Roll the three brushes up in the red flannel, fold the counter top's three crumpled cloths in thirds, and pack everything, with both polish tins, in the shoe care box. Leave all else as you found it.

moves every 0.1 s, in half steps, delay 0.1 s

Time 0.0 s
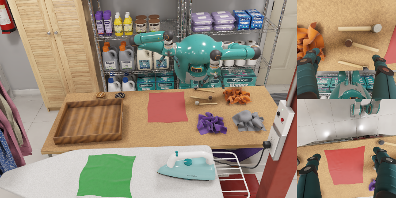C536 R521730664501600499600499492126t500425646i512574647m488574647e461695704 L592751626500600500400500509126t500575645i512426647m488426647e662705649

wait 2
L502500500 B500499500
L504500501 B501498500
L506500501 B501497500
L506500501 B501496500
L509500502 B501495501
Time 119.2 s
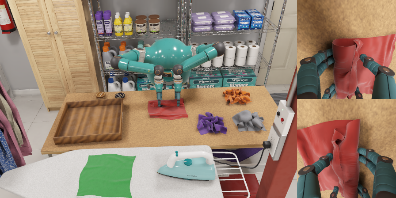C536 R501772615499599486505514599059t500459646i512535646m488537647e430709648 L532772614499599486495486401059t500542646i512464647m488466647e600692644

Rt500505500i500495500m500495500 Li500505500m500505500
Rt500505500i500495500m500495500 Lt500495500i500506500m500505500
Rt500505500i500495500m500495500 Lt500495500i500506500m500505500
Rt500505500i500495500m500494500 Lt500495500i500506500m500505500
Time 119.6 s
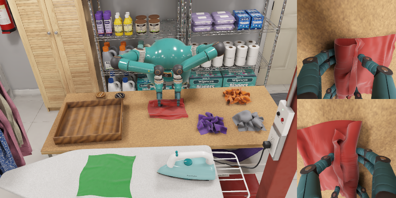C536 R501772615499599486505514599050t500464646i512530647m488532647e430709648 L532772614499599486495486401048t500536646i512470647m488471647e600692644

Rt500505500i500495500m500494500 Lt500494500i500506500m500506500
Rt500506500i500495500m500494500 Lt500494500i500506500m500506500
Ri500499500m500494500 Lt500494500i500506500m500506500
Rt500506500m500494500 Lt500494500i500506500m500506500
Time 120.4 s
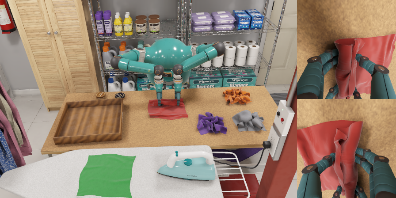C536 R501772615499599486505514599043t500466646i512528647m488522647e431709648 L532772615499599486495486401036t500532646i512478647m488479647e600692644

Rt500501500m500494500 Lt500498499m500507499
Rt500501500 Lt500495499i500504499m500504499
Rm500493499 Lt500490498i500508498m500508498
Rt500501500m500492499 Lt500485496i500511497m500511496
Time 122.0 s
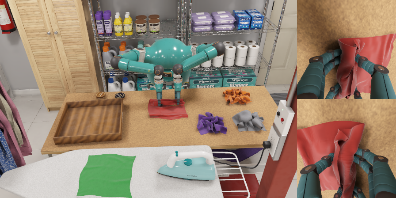C536 R501772616499599486505514599042t500464646i512525646m488521648e430709648 L531771614499599486495485401026t500525644i512481647m488482647e600692645

L500510500
hold
R500504498
hold
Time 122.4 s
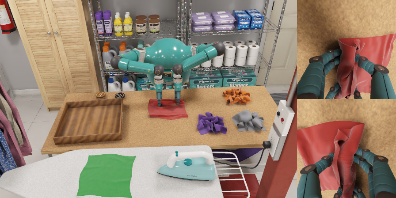C536 R501772615499599486505514599042t500464646i512525646m488521648e430709648 L531771614499599485495485401026t500525644i512481647m488482646e600692645

R500504500
hold
hold
hold
hold
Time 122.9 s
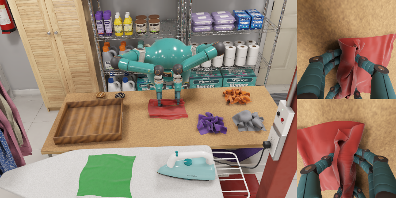C536 R501772616499599486505514599042t500464646i512525646m488521648e430709648 L531771614499599485495485401026t500525644i512481647m488482646e600692645

hold
hold
hold
hold
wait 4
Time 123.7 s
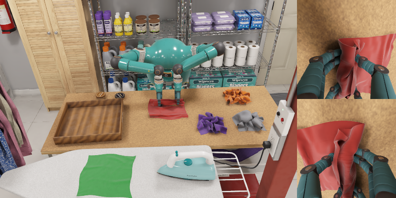C536 R501772616499599486505514599042t500464646i512525646m488521648e430709648 L531771614499599485495485401026t500525644i512481647m488482646e600692645

Rt500504501i500502502m500497500
Rt500487504i500520505m500519504
Rt500471503i500541503m500539503
R500502500t500463499i500544499m500545500
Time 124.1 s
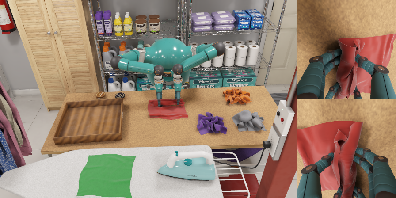C536 R501772615500599486505514599078t500446650i512544651m488539652e430709648 L531771614499599485495485401026t500525644i512482647m488483646e600692645

Rt500474497i500540495m500539496
Rt500486496i500531491m500536491
Rt500494497i500510496m500536488
Ri500500499m500529488 Lm500510497
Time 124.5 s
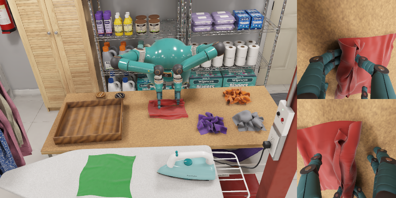C536 R501773616499599487505513599126t500426646i512579645m488575646e430709648 L531771614499599485495485401026t500526644i512482647m488483646e600692645

Ri500496502m500513494 L502508502
R500498498t500500501i500497502m500494503
Rt500501500i500498501m500487506 L500506502
R500498498i500497501m500487506
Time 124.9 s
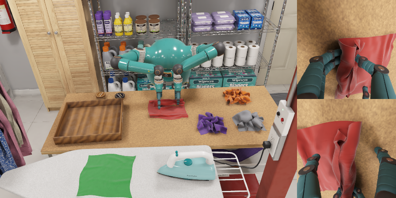C536 R501772616499599486505514599126t500424646i512576646m488582643e430709648 L531771614499599485495485401026t500526644i512482647m488483646e600692645

R500498500i500498500
R500498500 L500504500
R500498500t500499500m500498501
R500498500i500501500
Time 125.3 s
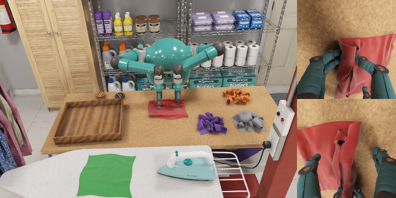C536 R501772616499599486505514599126t500425645i512573646m488575646e430709648 L531771614499599486495486401026t500526644i512482647m488483646e600692645

R502490498 L500504502
R502476498
R501466496e503480505
R500466492e505480505
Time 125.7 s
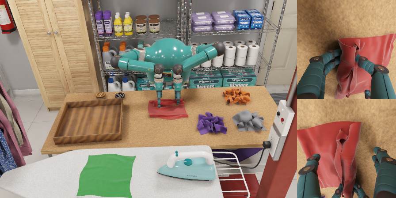C536 R501766615499599486505514599126t500424645i512574646m488574647e431707649 L531771614499599486495486401026t500526644i512482647m488483646e600692645

R501472487
R501478487
R503480485499500496500
R505484483498500492500
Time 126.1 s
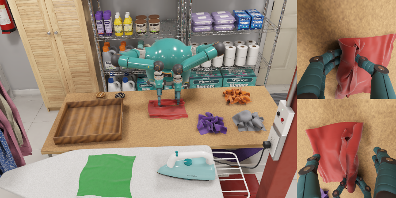C536 R502762612500599486505514599126t500424645i512574647m488574647e432705649 L531771614499599486495486401026t500526644i512482647m488483646e600692645

R507488476498500488500
R513490473495500487500
R516492468495502487500
R519494463497502486500
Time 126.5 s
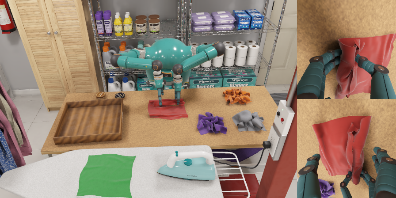C536 R505759605511598483507516598126t500424645i512574647m488574647e431706649 L531771614499599486495486401026t500526644i512482647m488483646e600692645

R522496459497500486500
R524496456495500487500
R519498465496500491500e513502493
R511500483
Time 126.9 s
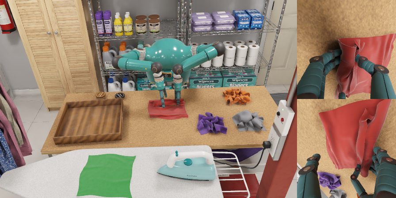C536 R509758598518597481508517598126t500424645i512574647m488574647e434708647 L531771614499599486495486401026t500526644i512482647m488483646e600692645

R503506495500500498500
R500518500
R500526498
R501524496
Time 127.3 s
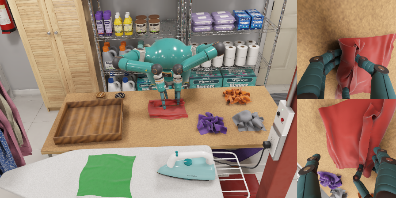C536 R510762597519596481509517598126t500424645i512574647m488574647e434710646 L531771614499599486495486401026t500526644i512482647m488483646e600692645

R501518496
R499514496
R498510492
R499508486
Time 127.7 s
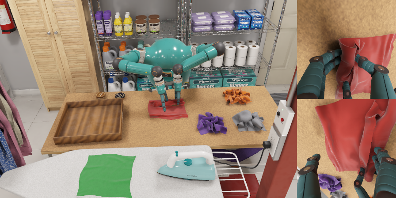C536 R510764596519596482509517598126t500424645i512577646m488574647e434711646 L531771615499599486495486401026t500526644i512482646m488483647e600692645

R498508480i500497501
R497508476i500494502
R497508476i500492503 Lt500488497
R497510478i500491504
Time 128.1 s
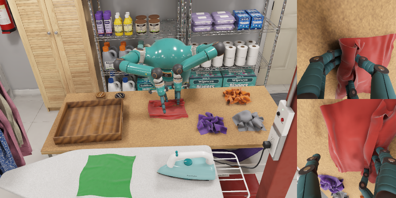C536 R509765592519597482509516598126t500424645i512575646m488574647e436713645 L531771614499599486495486401026t500526644i512482646m488483647e600692645

R498506480i500497501
R498508482i500501500
R499510484
R499512486
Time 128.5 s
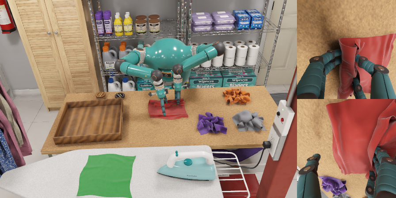C536 R509767588519596481509517598126t500425645i512576646m488574647e438714644 L531771614499599486495486401025t500526644i512482646m488484646e600692645

R499512486
R500514488i500497501
R498512490i500495502
Ri500493503
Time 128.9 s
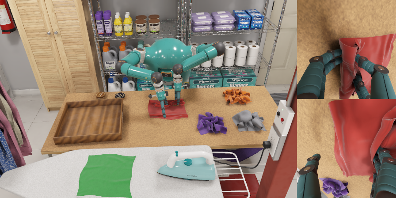C536 R509769586519596482509517598126t500425645i512577645m488574647e439716643 L531771615499599486495486401025t500526644i512482647m488484646e600692645

Ri500494502
R500502500i500495502
Ri500495502
Ri500495502
hold
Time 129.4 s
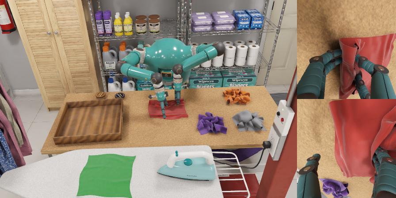C536 R509769586519596481509517598126t500425645i512575646m488574647e439716643 L531771615499599486495486401026t500526644i512482647m488484646e600692645

R499502494
R497502486
R498500482500500502500i500498501 Lm500510496
R496498482501500504500i500502499 Li500511496
R497500486499500504500i500503499e514492497
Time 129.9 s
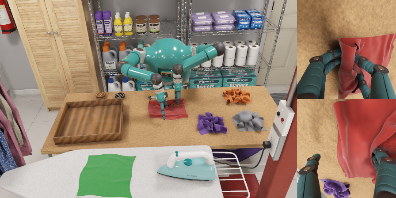C536 R508769583518597482509517598126t500425645i512571648m488574647e441716642 L531771615499599486495486401025t500525644i512482647m488484646e600692645

R496500491499500504500
R493498495499500504500 Lm500510497
R487500499502500508500
R482504500502500510500
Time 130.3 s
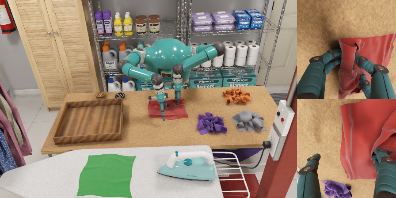C536 R507769581514597481508518598126t500425645i512574647m488574647e442715642 L531771615499599486495486401025t500525644i512482647m488484646e600692645

R476504501500500510500
R470502502500500510500
R470500502500500512500
R470502502502500510500
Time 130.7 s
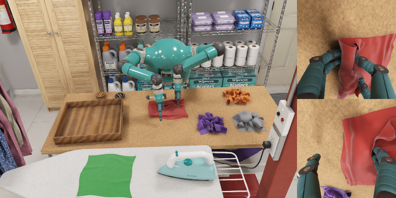C536 R501770582507598482507518598126t500425645i512574647m488574647e441714643 L531771615499599486495486401025t500525644i512482647m488484647e600692645

R472502504501500506500
R470502504501500504500
R468502505501500504500
R471502506501500504500
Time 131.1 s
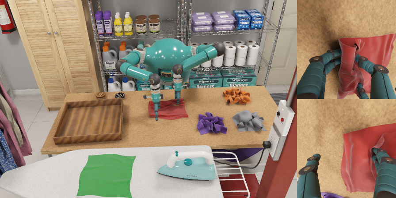C536 R493770583502598483506517598126t500425645i512574647m488574647e437714644 L531771615499599486495486401025t500525644i512482647m488484647e600692645

R473500506e482488510
R474500503501500504500e484492510
R476500503e487494507
R480498502501500504500e489496506
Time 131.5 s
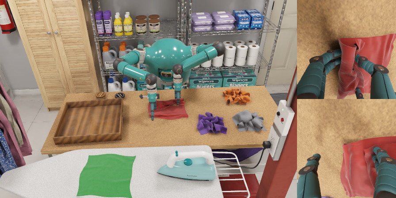C536 R488770584499599483505517598126t500425645i512574647m488574647e434712646 L531771615499599486495486401025t500525644i512482647m488484647e600692645

R484484501
R487474499
R489462496
R493466495
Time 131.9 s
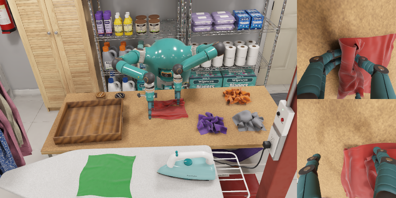C536 R485766584498599483505517598126t500425645i512574647m488574647e433710647 L531771615499599486495486401025t500525644i512482646m488484647e600692645

R498482498
hold
hold
hold
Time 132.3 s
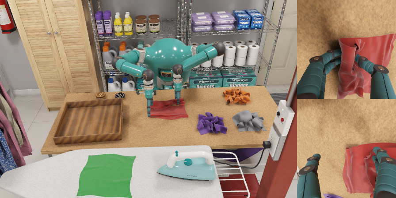C536 R484762583498599483505517598126t500425645i512574647m488574647e433709647 L531771615499599486495486401025t500525644i512482646m488484647e600692645

R509492523504500499500t500509500i500492500m500492500
R520480545508500498500t500512500i500488500m500488500
R523476552508500498500t500512500i500489500m500489500
R520480549508500498500t500509499i500490499m500490499
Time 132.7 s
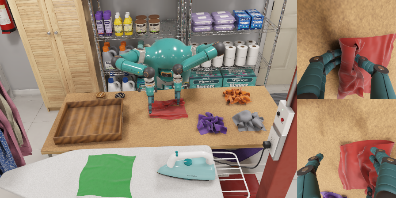C536 R488759591499599487505513599110t500436646i512563647m488563647e431707648 L531771615499599486495486401025t500525644i512482646m488484647e600692645

R520486545510500500500t500507500i500490500m500490500e501484506
R521492541510500500500t500506500i500496500m500496500
R520496537508500500500t500506500i500495500m500495500
R519498533506500499500t500498501i500498500
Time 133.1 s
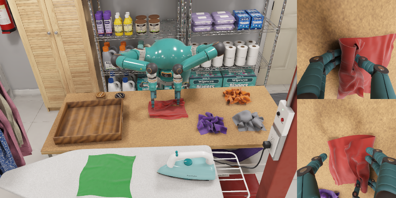C536 R492757602499600494505507600093t500444646i512555647m488555647e432705649 L531771615499599486495486401025t500525644i512482646m488484647e600692645

R519502531t500498500
R518502529504500499500t500502500i500499500m500499500
R518502527504500499500t500505500i500496500m500497500
R517504525504500499500t500503500i500499500m500499500
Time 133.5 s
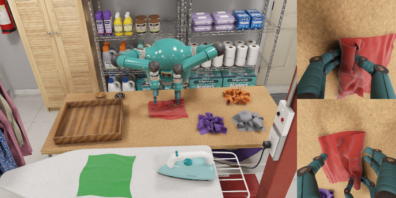C536 R496757608500600496505504600090t500445646i512552647m488552647e432705649 L531771615499599486495486401025t500525644i512482646m488484647e600692645

R517506523504500499500t500503500i500497500m500497500
R517506521506500501500t500500499i500501500m500501500
R516508517
R513510512504500499500t500499500e506496499
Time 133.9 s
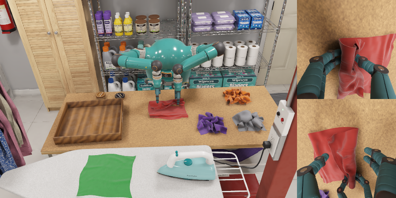C536 R499758612500600499505501600089t500446645i512552647m488552647e433705648 L531771615499599486495486401025t500525644i512482646m488484647e600692645

R508508507
hold
hold
hold
R500508498498500500500t500506500i500496500m500495500
